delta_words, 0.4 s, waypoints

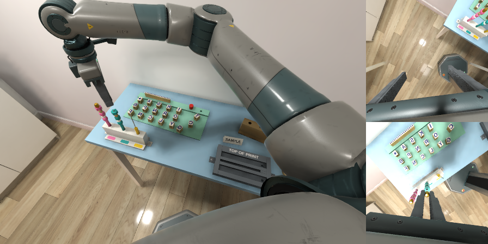R -265 392 390, 0 100 0, 46 0 -89, 14. L -554 256 114, 0 100 0, 94 0 35, 128. Base. Camera 645, 0 80 60, 100 0 0

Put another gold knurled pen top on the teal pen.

R right 1 down 24 tipaway 0 close 5 L right 0 B500500500
